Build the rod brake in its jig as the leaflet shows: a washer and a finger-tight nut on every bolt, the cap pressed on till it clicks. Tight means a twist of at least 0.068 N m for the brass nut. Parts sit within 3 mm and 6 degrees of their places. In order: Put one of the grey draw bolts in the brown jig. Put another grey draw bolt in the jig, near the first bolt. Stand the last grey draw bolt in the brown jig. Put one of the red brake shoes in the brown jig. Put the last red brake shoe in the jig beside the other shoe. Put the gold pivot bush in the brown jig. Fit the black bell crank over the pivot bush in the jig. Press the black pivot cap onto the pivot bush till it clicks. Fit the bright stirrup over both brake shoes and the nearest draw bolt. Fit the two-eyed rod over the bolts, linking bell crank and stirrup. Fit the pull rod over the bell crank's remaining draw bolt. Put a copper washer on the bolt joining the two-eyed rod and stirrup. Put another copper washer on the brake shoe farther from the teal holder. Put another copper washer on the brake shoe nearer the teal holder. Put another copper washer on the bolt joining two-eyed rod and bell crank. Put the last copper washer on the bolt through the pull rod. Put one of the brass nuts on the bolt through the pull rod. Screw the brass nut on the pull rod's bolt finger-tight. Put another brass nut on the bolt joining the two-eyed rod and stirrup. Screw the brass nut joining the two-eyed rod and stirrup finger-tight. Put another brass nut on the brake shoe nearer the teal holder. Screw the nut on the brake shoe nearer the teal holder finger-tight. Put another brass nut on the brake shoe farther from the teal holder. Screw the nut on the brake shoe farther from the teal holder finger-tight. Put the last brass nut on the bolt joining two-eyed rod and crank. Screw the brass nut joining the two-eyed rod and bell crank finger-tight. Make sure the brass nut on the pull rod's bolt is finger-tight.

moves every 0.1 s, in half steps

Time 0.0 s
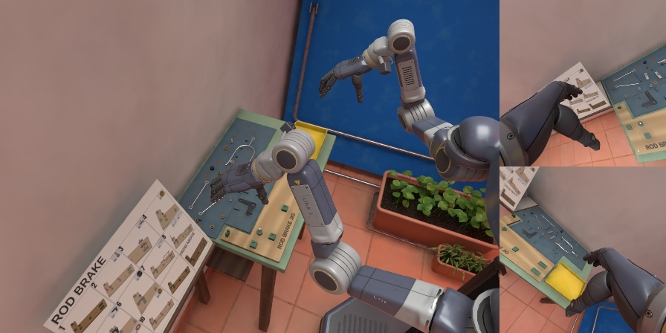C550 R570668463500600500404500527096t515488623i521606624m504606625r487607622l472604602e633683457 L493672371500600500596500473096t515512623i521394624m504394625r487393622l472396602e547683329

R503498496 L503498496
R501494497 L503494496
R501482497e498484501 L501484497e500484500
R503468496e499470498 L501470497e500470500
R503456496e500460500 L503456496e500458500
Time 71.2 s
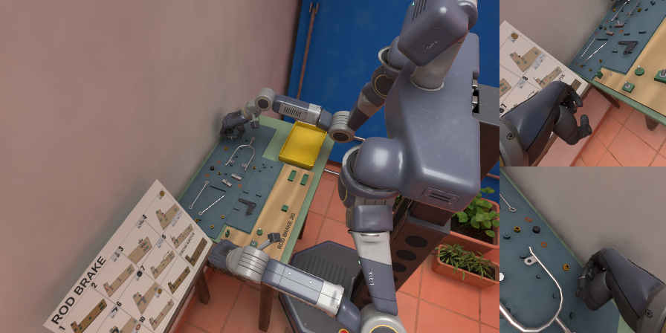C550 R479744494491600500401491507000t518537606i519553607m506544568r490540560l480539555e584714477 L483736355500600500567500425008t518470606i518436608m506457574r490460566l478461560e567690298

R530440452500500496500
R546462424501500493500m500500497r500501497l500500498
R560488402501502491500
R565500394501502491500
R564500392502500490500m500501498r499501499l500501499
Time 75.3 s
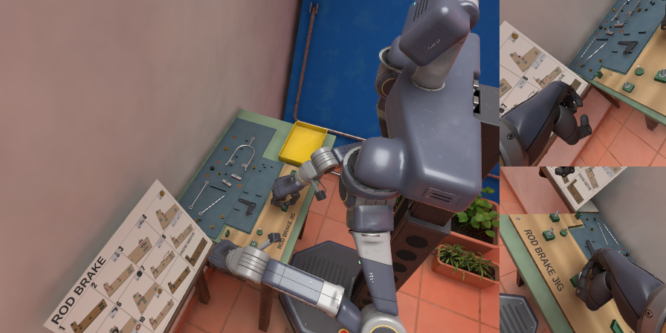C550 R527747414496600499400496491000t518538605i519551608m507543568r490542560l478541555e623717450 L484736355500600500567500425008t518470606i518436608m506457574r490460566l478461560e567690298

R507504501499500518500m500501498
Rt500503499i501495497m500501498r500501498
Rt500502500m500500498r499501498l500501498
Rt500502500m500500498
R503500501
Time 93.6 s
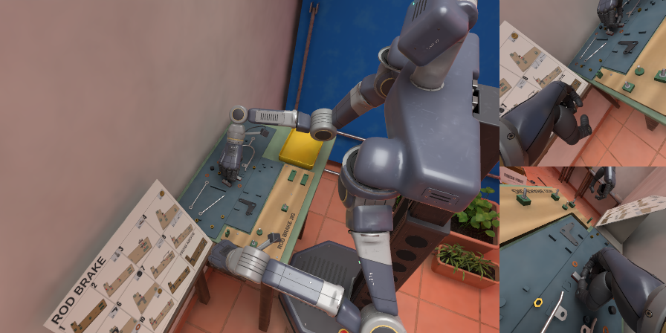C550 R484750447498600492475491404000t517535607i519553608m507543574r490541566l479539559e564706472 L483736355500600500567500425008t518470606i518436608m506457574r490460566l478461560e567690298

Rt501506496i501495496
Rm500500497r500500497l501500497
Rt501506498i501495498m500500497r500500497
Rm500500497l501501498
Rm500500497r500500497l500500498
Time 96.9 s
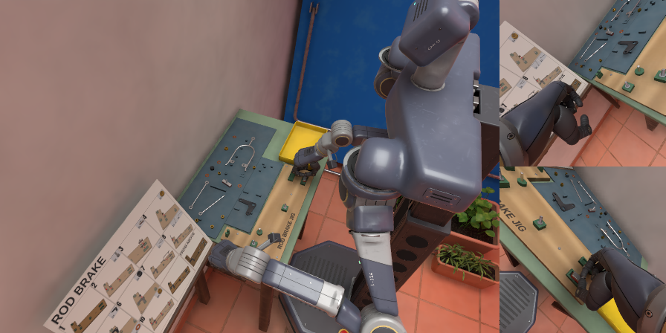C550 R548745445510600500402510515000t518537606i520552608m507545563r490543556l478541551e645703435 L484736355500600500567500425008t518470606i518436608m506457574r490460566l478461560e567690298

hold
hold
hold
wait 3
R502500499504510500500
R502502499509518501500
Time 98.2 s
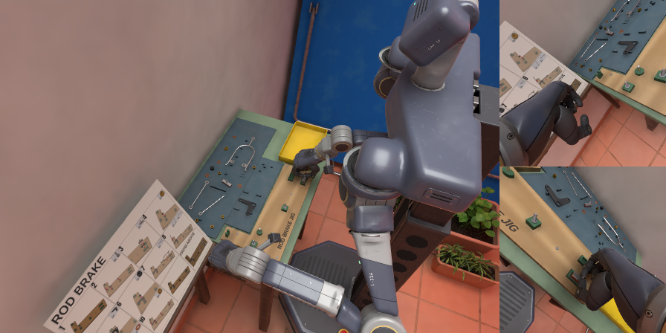C550 R548747446510599504403509524000t518537606i520552608m507545563r490543556l478541551e645703433 L484736355500600500567500425008t518470606i518436608m506457574r490460566l478461560e567690298

R497502499499500503500
R500504500499500509500
R503504501499500518500
R505504502501500522500
R507504501501500522500
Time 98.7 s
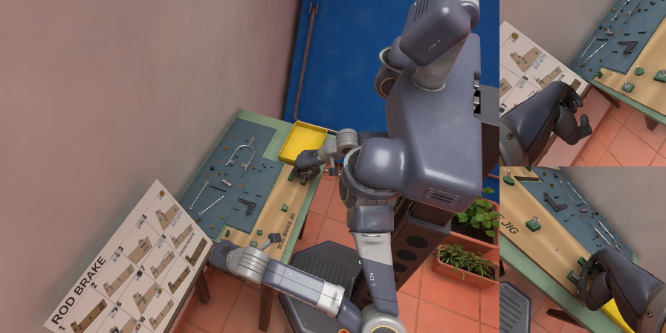C550 R548748445498600503403497524000t518536606i520552608m507545563r490543556l478541551e651698432 L484736355500600500567500425008t518470606i518436608m506457574r490460566l478461560e567690298

R505502502502500514500
hold
hold
Rt501504498i501496498
Rt500501499i500499499
Rt500499500i500501500
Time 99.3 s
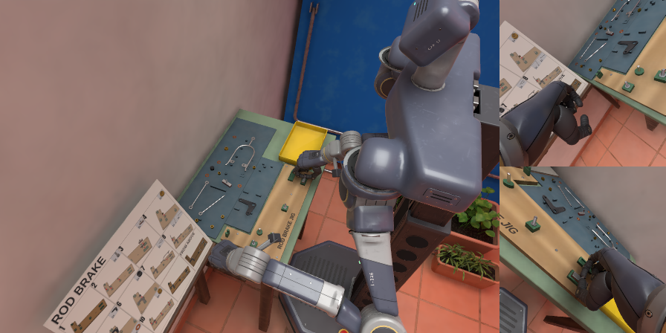C550 R548748445493600504403493524000t518536606i520552608m507545563r490543556l478541551e655694432 L484736355500600500567500425008t518470606i518436608m506457574r490460566l478461560e567690298

Rt500498500i500502500
Rt500496501i500503500
Rt500496501i499504500
Rt500494500i499509500m500499505r500500503l500500503
Rt500498500i498508500m500498507r500499504l500499503
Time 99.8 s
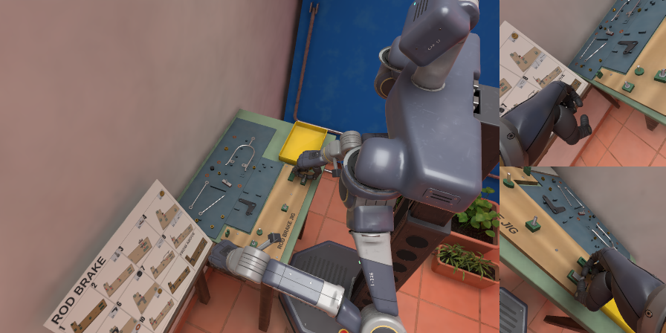C550 R548748445493600504403493524005t518531607i519558608m507544564r490543556l478541551e655694432 L484736355500600500567500425008t518470606i518436608m506457574r490460566l478461560e567690298

Rm500498508r500498507l501498506
Rm499500506r500499504l500499504
Rm499501504r500501504l500500503
Rr500500502l500500502
Rr500500502
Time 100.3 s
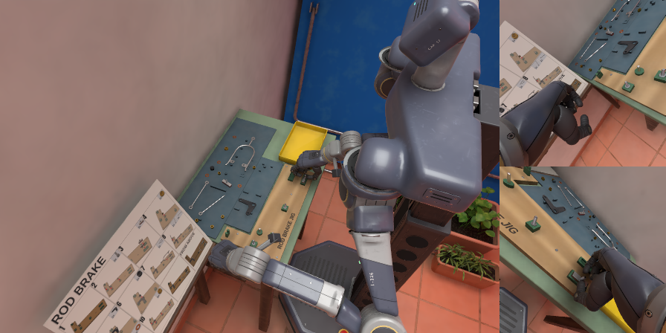C550 R548748445493600504403493524008t518530607i518564608m506543573r490541564l478540558e655694432 L484736355500600500567500425008t518470606i518436608m506457574r490460566l478461560e567690298

Rm500500501
R502498504r500499501l501500501
R502486506r500499501
R502474506l500500501
R504468505r500500501
R504468505
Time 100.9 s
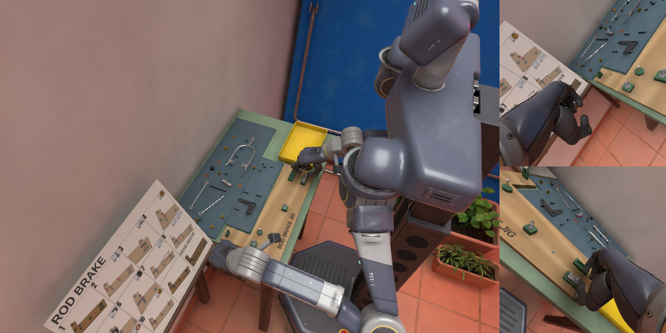C550 R548743446493600504403493524008t518530607i518564608m506543574r490540566l478539559e655694432 L484736355500600500567500425008t518470606i518436608m506457574r490460566l478461560e567690298

R502480504
hold
hold
hold
R480500500500494500500
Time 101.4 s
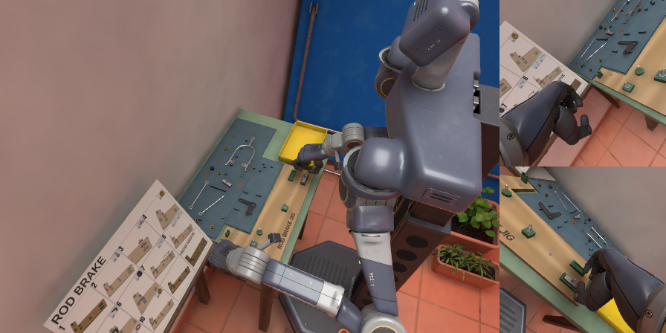C550 R548741446494600504403493523008t518530607i518564608m506543574r490541566l478539559e655694432 L484736355500600500567500425008t518470606i518436608m506457574r490460566l478461560e567690298

R454500498498488501500
R418500496498482501500
R391500495498474501500
R376498495498470501500 L501500502
R371498494498468501500
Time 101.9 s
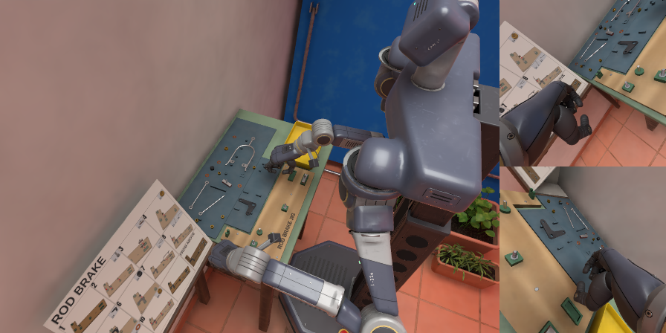C550 R521741445493600502400493501008t518530607i518564608m506543574r490541566l478539559e628715444 L484736355500600500567500425008t518470606i518436608m506457574r490460566l478461560e567690298

R371498493499468503500
R371498493497468503500
R373498494496468502500
R378498494497470503500
R393500494497474503500
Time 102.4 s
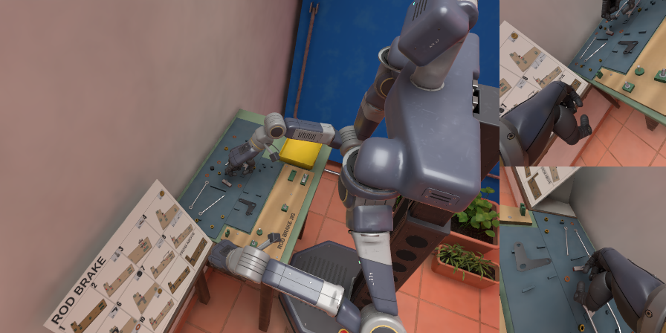C550 R486741443492600498404492472008t518530607i518564608m506543574r490541566l478539559e589718462 L483736355500600500567500425008t518470606i518436608m506457574r490460566l478461560e567690298

R417506494497480503500
R448514496499490503500
R475520498499496503500
R493514499
hold
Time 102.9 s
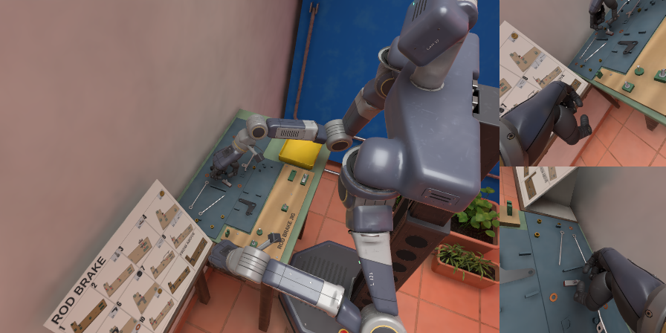C550 R475744442492600497407491465008t518530607i518564608m506543574r490541566l478539559e577714466 L484736355500600500567500425008t518470606i518436608m506457574r490460566l478461560e567690298

R503502501
hold
hold
hold
hold
R503498501
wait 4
R504498500
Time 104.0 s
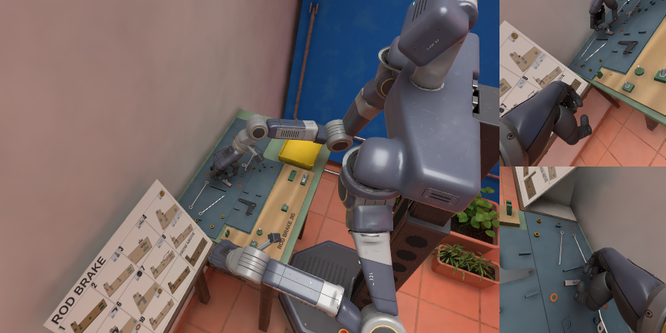C550 R475744442491600496407491465008t518530607i518564608m506543574r490541566l478539559e577714466 L484736355500600500567500425008t518470606i518436608m506457574r490460566l478461560e567690298

hold
hold
hold
R504514500
R506528498
R506528498
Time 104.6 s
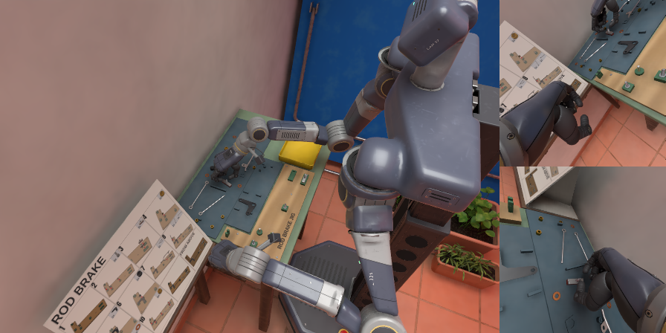C550 R475747441492600496407491465008t518530607i518564608m506543574r490541566l478539559e578715465 L484736355500600500567500425008t518470606i518436608m506457574r490460566l478461560e567690298

R504520500
R503512501502500499500
hold
hold
Rt500504500i501496500
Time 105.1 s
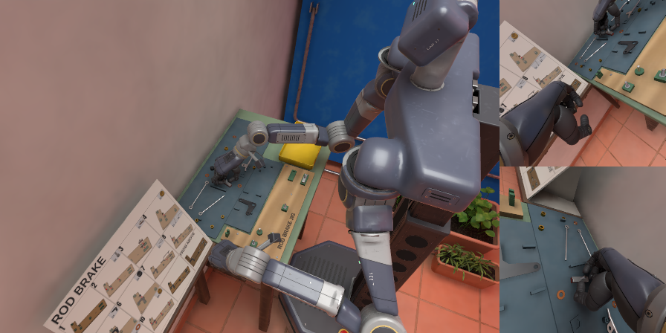C550 R476751441492600497407492465008t518530607i518564608m506543574r490541566l478539559e579715465 L484736355500600500567500425008t518470606i518436608m506457574r490460566l478461560e567690298

Rt500505500i501495500
hold
Ri500495500
Ri500495500
R503498501t500501500i500495500
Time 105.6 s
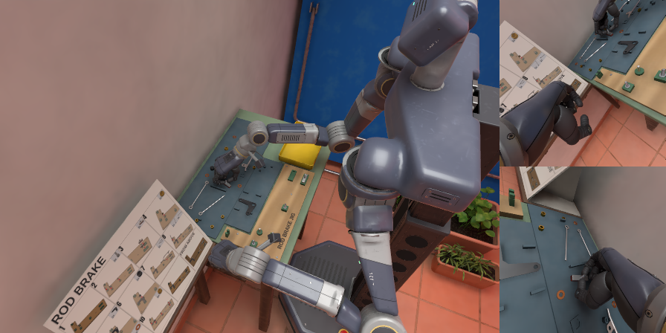C550 R476750441492600497407491465000t518535607i518557608m506543574r490541566l478539559e579715465 L484736355500600500567500425008t518470606i518436608m506457574r490460566l478461560e567690298

Rt500502500i501495500
Rt500503500i501495500
Rt500503500i500498500
Rt500500499i500498499
Rt500502497i500496497m500500499r500500498l501500499
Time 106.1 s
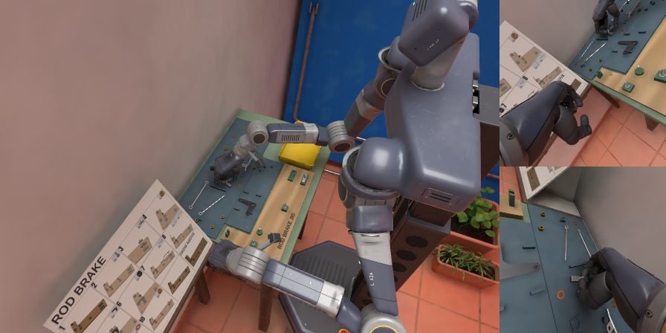C550 R476750441492600497407491465000t518536607i519554609m506543574r490541566l478539559e579715465 L484736355500600500567500425008t518470606i518436608m506457574r490460566l478461560e567690298

Rt500505496i501494496m500500497r500500497l501500497
hold
Rt501505498m500500497r500500497
Rt501503499i501497499m500500497r500500497l500500498
Rt501502499i500498499m500500497l500500498
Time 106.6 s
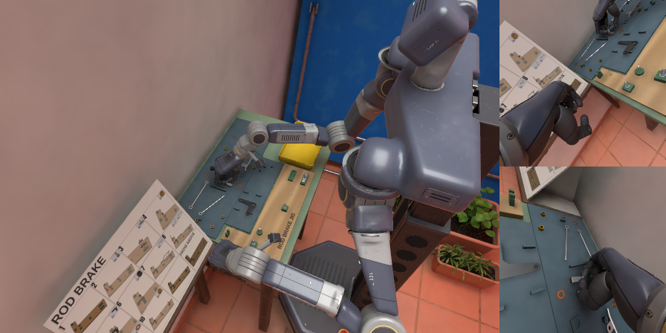C550 R476750441492600497407492465000t518537606i519553608m506543569r490540561l479540556e579715465 L484736355500600500567500425008t518470606i518436608m506457574r490460566l478461560e567690298

Rm500500497r500500497l500501498
R503494501m500501498r500501498
R505474502
R512450503500502500500
R535438505502514499500
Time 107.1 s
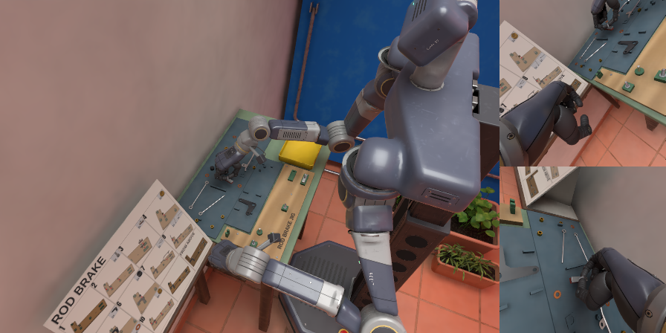C550 R477743442492600498406491467000t518536606i519553608m506544567r490541559l479540554e579715465 L483736355500600500567500425008t518470606i518436608m506457574r490460566l478461560e567690298

R560442507504530498500
R585466509505548496500t500503499
R603490512508564492500t500504499i500497499l500500499
R610500514508570492500i501496498m500500498r499501499
R611498515508572492500t501505498r499501498l500501498
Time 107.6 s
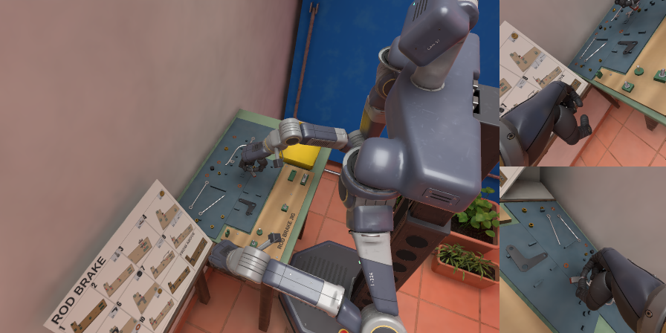C550 R503737445497600506402496518000t517537606i519552608m506544566r490542559l478541553e596719458 L484736355500600500567500425008t518470606i518436608m506457574r490460566l478461560e567690298

R610498518507572491500i501495497m500500497
R610500518506572489500t501506497m500501498r500501498l500501498
R610502518504570489500
R606504518504566489500i501494497
R584518514502552490500t501506497m500500499r500501499
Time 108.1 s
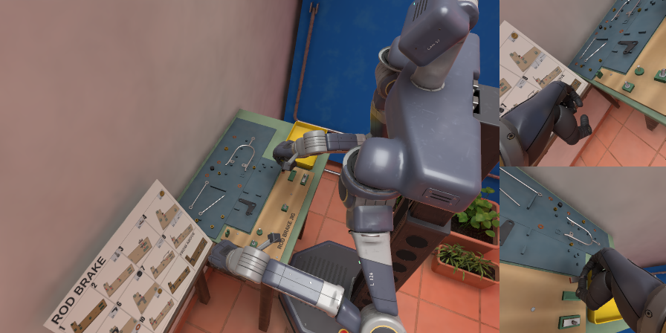C550 R531737450510599507432502574000t518537606i519552608m506545563r490543556l478542551e609719455 L484736355500600500567500425008t518470606i518436608m506457574r490460566l478461560e567690298

R560534507501532493500
R535540505500516496500
R517534504t501505498i501496498
R508520503501500497500t501503499i501497499m500500501r500499501l501500501
Rm500499503r500499502l501499502
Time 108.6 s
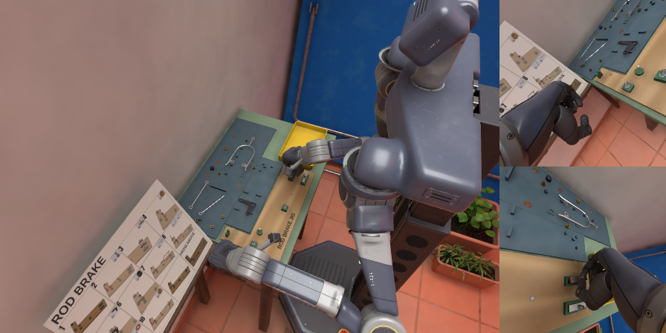C550 R538745451513599506440503580000t518537606i519552608m506545563r490543556l478542551e616718454 L484736355500600500567500425008t518470606i518436608m506457574r490460566l478461560e567690298

hold
Ri500497498m500499503r500499502
hold
hold
hold
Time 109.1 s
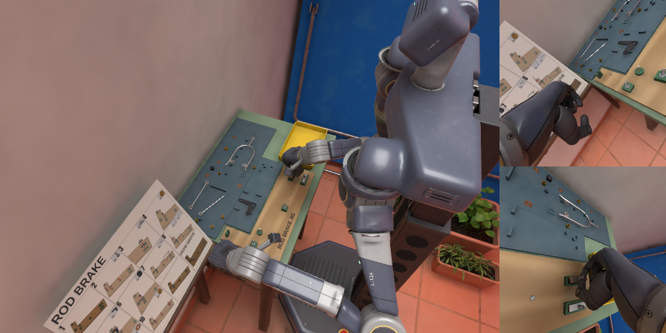C550 R538745450514599506440503580000t518537607i519552608m506544566r490542559l479541553e616718455 L484736355500600500567500425008t518470606i518436608m506457574r490460566l478461560e567690298

hold
R505498502499508503500
R508500503497516503500
R508502503
R505506502
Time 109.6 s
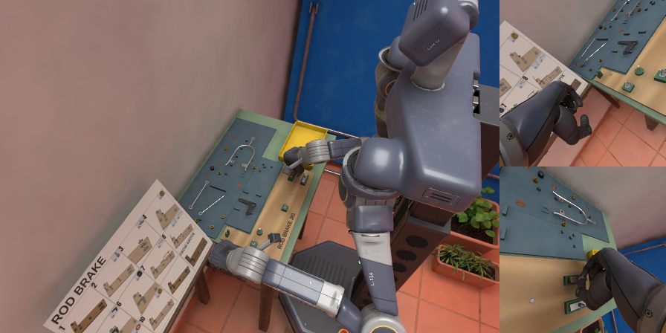C550 R539746451513599504446504584000t518537607i519552608m506544566r490542559l479541553e616718454 L484736355500600500567500425008t518470606i518436608m506457574r490460566l478461560e567690298

R503506501
R500504500
R497502499
R497502499499502503500
R502502499499502509500
